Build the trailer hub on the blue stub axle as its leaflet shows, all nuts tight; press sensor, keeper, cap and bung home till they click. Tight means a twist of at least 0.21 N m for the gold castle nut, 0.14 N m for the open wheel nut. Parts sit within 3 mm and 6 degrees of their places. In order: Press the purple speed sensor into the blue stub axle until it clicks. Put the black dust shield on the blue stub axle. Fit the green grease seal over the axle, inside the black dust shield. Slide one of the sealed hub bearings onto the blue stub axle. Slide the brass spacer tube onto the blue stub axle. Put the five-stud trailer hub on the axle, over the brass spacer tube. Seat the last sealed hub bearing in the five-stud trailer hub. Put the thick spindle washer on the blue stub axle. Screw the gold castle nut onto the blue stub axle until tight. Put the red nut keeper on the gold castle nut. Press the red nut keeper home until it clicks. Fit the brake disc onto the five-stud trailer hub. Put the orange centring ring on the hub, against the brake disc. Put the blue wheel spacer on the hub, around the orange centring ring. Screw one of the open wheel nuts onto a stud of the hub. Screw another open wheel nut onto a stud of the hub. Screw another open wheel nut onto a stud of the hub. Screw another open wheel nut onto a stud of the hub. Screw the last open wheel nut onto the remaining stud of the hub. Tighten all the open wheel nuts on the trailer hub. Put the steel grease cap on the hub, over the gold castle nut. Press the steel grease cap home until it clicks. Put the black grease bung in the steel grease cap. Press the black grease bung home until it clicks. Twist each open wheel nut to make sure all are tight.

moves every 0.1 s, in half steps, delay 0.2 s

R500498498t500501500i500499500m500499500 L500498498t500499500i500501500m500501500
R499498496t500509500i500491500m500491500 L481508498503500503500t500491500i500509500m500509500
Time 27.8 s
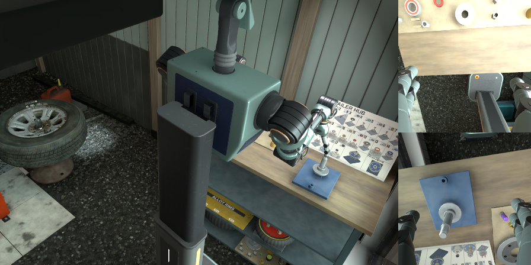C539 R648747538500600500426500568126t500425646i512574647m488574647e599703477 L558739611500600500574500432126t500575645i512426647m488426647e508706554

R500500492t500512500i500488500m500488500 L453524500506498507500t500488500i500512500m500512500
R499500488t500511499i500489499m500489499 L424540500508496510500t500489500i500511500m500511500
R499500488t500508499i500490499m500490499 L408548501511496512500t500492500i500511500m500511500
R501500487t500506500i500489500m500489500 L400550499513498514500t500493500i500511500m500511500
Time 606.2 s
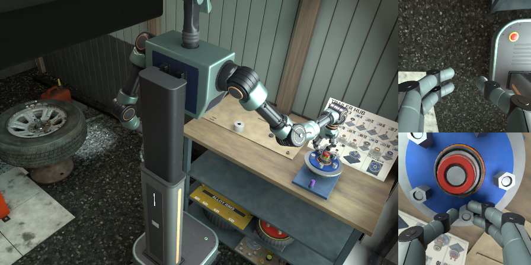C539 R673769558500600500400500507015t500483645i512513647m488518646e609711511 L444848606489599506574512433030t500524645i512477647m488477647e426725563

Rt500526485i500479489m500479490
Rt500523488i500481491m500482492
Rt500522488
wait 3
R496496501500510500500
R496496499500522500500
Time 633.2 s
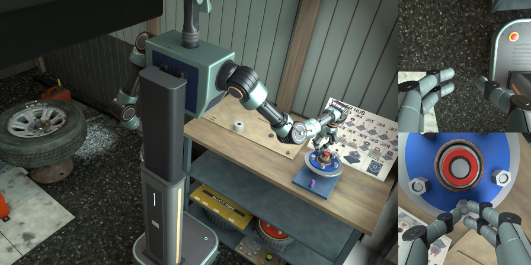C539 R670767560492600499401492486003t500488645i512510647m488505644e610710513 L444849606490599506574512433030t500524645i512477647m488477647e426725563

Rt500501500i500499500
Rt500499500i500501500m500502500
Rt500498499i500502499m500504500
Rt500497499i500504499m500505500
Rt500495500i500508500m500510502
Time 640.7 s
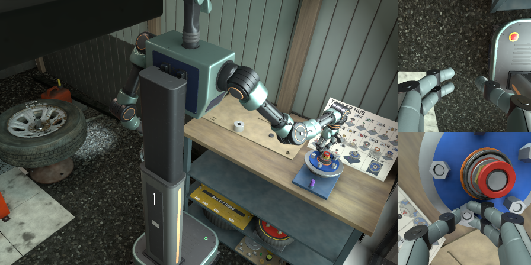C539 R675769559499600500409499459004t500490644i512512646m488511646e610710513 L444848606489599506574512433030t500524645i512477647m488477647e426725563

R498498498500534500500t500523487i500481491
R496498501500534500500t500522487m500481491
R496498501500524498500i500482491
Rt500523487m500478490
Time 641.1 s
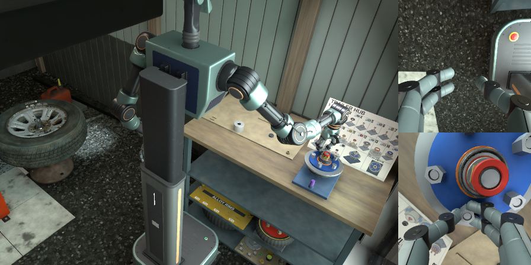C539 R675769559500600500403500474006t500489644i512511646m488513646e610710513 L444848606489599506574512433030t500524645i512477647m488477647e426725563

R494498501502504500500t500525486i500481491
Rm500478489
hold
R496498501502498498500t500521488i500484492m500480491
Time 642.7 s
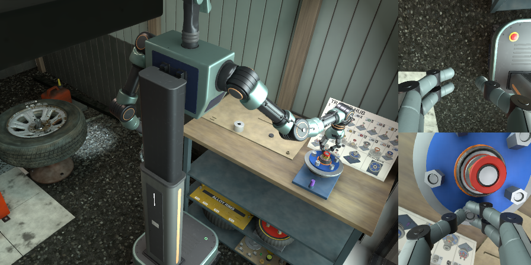C539 R680769557499600500401499510000t500495642i512509646m488513647e613707516 L444849606490599506574512433030t500524645i512477647m488477647e426725563

R503500495i500493498
Rt500506497i500494498m500489496
Rt500505498i500495498m500491497
Rt500502499i500498499m500496499
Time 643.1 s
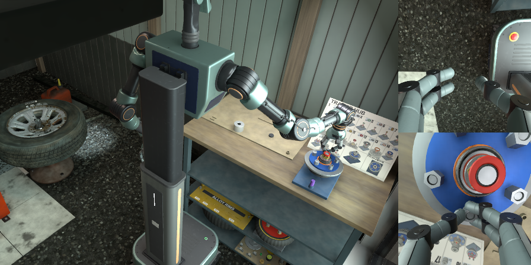C539 R681769557500600500402500518000t500494643i512509645m488513647e613706516 L444849606490599506574512433030t500524645i512477647m488477647e426725563

Rt500500499i500500499m500500499
Rt500499499i500501499m500501499
Rt500498499i500502499m500501499
Rt500497500i500504500m500501499
Rt500490502i500509501m500504499
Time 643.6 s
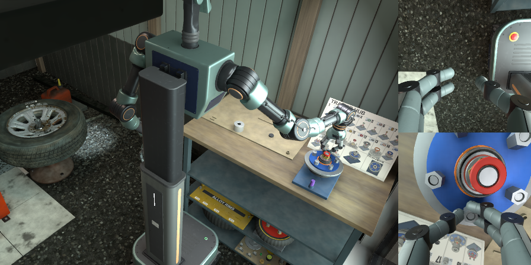C539 R681769557500600500402500518006t500492643i512511646m488518648e613706516 L444849606490599506574512433030t500524645i512477647m488477647e426725563

Rt500490502i500510501
Rt500492502i500506501
Ri500502501m500499500
Rt500498501m500498500
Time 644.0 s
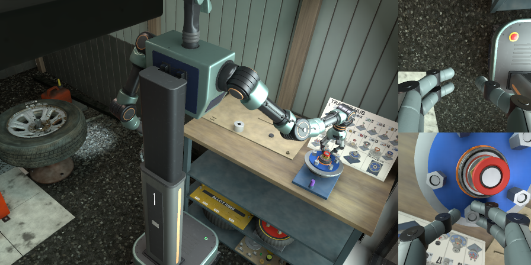C539 R682769556500600500402500518019t500484644i512518646m488522647e613706516 L444848606489599506574512433030t500524645i512477647m488477647e426726563

Rt500498500
R498492498m500498500
R498468498
R496442499500504500500
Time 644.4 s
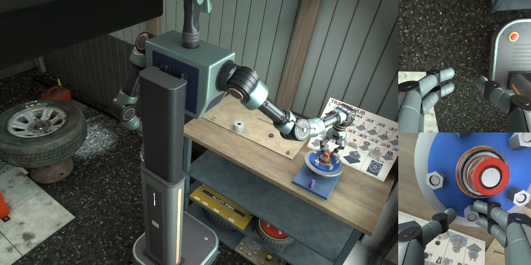C539 R681769556500600500402500518024t500480645i512520647m488521647e613706516 L444848606489599506574512433030t500524645i512477647m488477647e426725563

R488438503500518500500
R480450504500536500500
R471470508500552500500
R467488509500562500500
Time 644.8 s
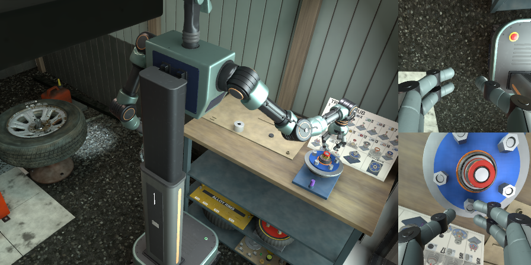C539 R681760557500600500403500523024t500479645i512520647m488520647e614705513 L444848606489599506574512433030t500524645i512477647m488477647e426725563

R465498508500566500500
R466498503502566500500
R467498497502566502500
R467498491500568502500
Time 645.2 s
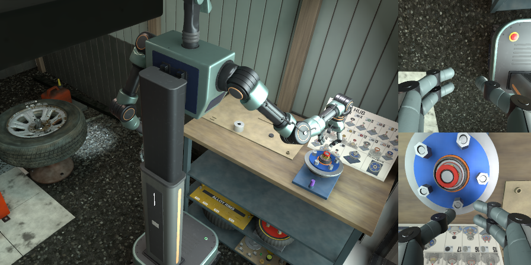C539 R675757559501600499421501561024t500479645i512520647m488520647e612707510 L444848606489599506574512433030t500524645i512477647m488477647e426725563

R467498489500566500500
R468502486500564500500
R473522489500552500500
R482544492500536500500
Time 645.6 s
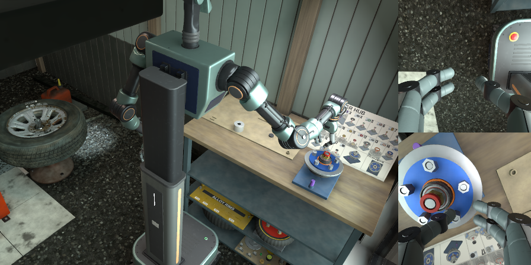C539 R668757557501600500458500591024t500479645i512520647m488520647e610709504 L444848606489599506574512433030t500524645i512477647m488477647e426725563

R489556496500518502500
R495552497
R498532500500500500500
hold
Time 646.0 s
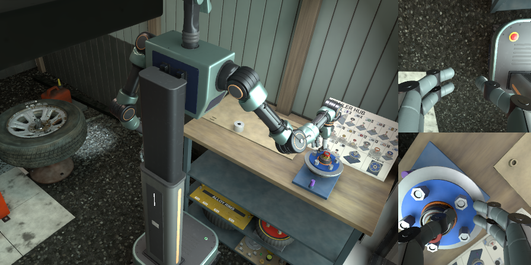C539 R664764556500600500484500599024t500479645i512520647m488520647e607712502 L444848606489599506574512433030t500524645i512477647m488477647e426725563

R498498498
R498498498
R498498498500498500500
R495498497500492500500
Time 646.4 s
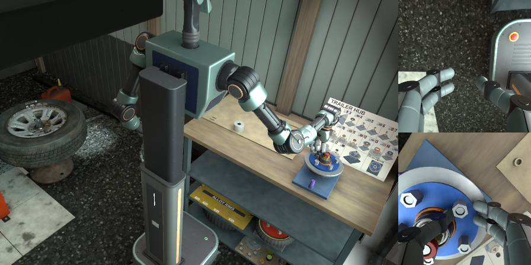C539 R664769556500600500484500599025t500478645i512520647m488520647e605713502 L444848606489599506574512433030t500524645i512477647m488477647e426725563

R492498493500484500500
R490498490500480500500t500501501
R492498490500482500500
R494498493500488500500
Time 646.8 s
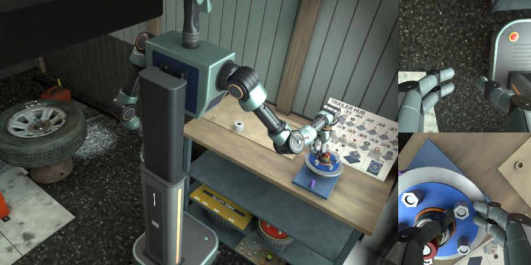C539 R664769555500600500479500598024t500479645i512520647m488520647e605713502 L444848606489599506574512433030t500524645i512477647m488477647e426725563

R497498497
Rt500499500
hold
Rt500505500i500495500m500496500
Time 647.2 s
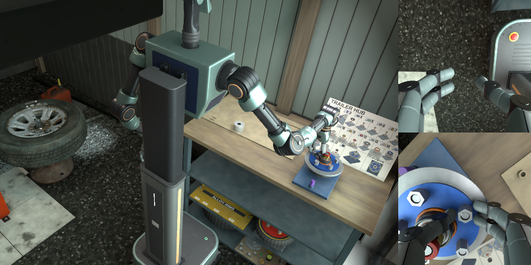C539 R663769554500600500470500595023t500480646i512520647m488520647e605713500 L444848606489599506574512433030t500524645i512477647m488477647e426725563

R499498496t500506500i500494500m500495500
R499498494t500506500i500494500m500495500
Rt500505500i500494500m500495500
Ri500499500m500495500
Rt500508497i500494498m500494498
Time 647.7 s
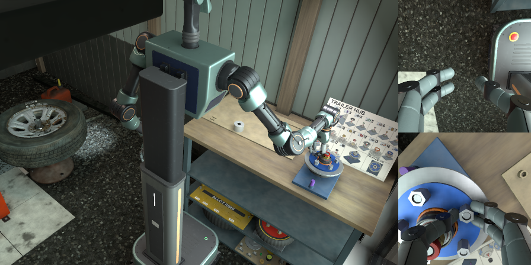C539 R663769553500600500470500595014t500485646i512516647m488516647e605713499 L444848606489599506574512433030t500524645i512477647m488477647e426725563

Rt500521489i500483492m500484493
Rt500523487i500480491m500482492
Rt500516492i500485494m500487494
Rt500514493i500487495m500489495
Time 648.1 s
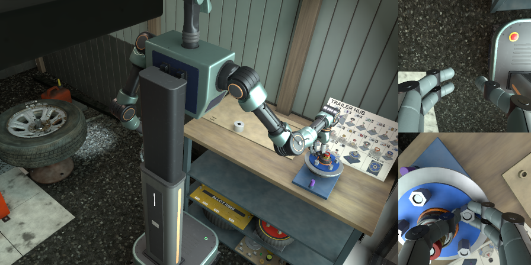C539 R663769553500600500470500595004t500490645i512512646m488512646e605713499 L444848606489599506574512433030t500524645i512477647m488477647e426725563

Rt500513494i500488495m500489496
R498498500500502500500t500512494m500490496
R498498500500516500500
R498498500500530500500t500513494
R498498500500536498500t500515493m500489495
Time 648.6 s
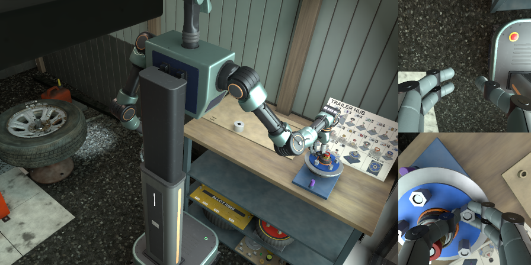C539 R663769553500600500471500596006t500489645i512512647m488512646e605713499 L444848606489599506574512433030t500524645i512477647m488477647e426725563

R498498498500538498500i500488495m500488495
R500498500500538500500t500516493i500487495m500487495
R500498500500536500500
R500498500498522498500m500486494
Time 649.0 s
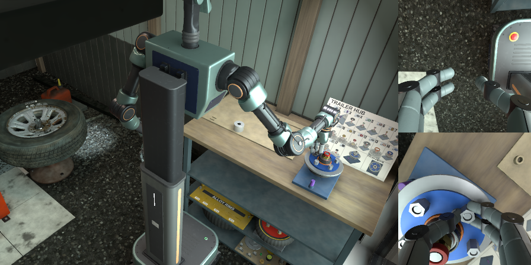C539 R663769553500600500497500600005t500490645i512512647m488513647e605713499 L444848606489599506574512433030t500524645i512477647m488477647e426725563

Rt500515493i500488495m500487495
R498498498500502500500t500513494i500489495m500489495
Rt500512495i500490496m500490496
Rt500511495i500491496m500490496
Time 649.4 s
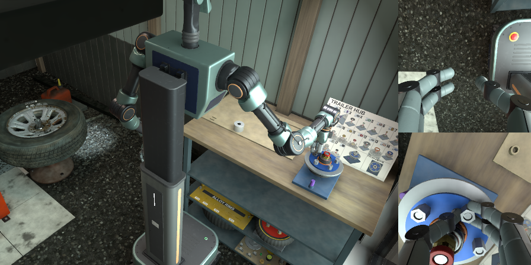C539 R663769554500600500510500599007t500489645i512512647m488513647e605713499 L444848606489599506574512433030t500524645i512477647m488477647e426725563

R498498500500502498500i500490496
R498498498500510498500
R498498498500518500500m500491497
R500500498498514500500t500509496
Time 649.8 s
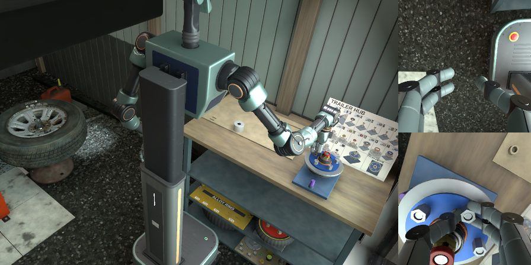C539 R663769554500600500511500599006t500490645i512512647m488514647e605713499 L444848606489599506574512433030t500524645i512477647m488477647e426725563

R504504499t500509496i500496498m500487495
Ri500499499
R504502499500500498500t500508497i500500501
Rt500506498i500500501m500488496
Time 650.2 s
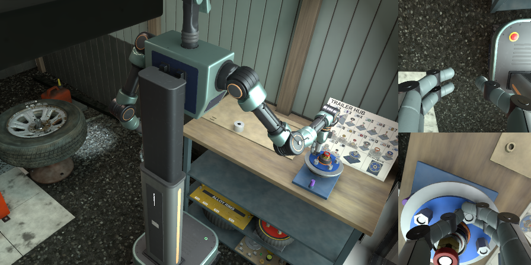C539 R662768554499600500519500598000t500493644i512503643m488516647e605713499 L444849606490599506574512433030t500524645i512477647m488477647e426725563

hold
R502500498t500505498i500501500m500491497
R502492498t500502499m500497499
R502484498t500500499m500500499
R502478498t500498500i500502500m500501500
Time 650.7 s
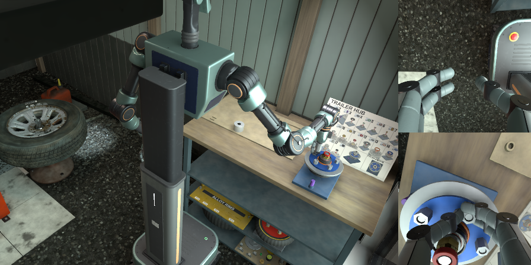C539 R662768554500600500519500598001t500492644i512503644m488517648e605713499 L444849606490599506574512433030t500524645i512477647m488477647e426726563

R502478498t500497500i500503500m500501499
R502484498
Rt500497500i500504500m500498499
Rt500497501i500505502m500496500
